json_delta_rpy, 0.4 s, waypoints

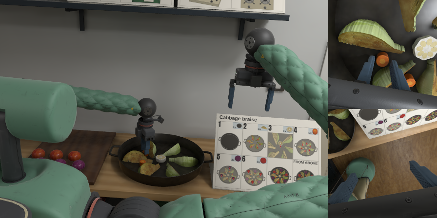R 529 -547 380, 0 0 -100, 0 -100 0, 110. L 784 -169 36, 0 0 -100, -86 -50 0, 32. Camera -409 -330 705, 93 6 -36, 9 -99 5

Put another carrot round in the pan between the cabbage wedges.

{"right": {"position": {"x": -0.2, "y": -0.2, "z": 0.3}, "rotation": {"roll": -0.1, "pitch": 0.0, "yaw": 0.0}}, "left": {"position": {"x": -36.3, "y": 47.7, "z": 48.5}, "rotation": {"roll": -0.1, "pitch": -0.2, "yaw": -0.1}}}
